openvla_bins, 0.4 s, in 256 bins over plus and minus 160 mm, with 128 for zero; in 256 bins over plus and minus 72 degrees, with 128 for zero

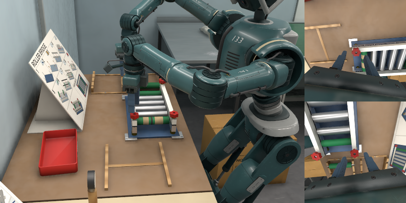R -95 -121 1376, -3 89 45, -97 9 -25, 52. L -62 12 1117, -3 89 45, 20 -44 88, 52. Base. Camera 647, 3 -89 -45

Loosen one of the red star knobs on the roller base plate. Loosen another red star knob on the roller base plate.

128 144 137 127 147 138 101 128 140 135 128 144 136 100 128 128 128
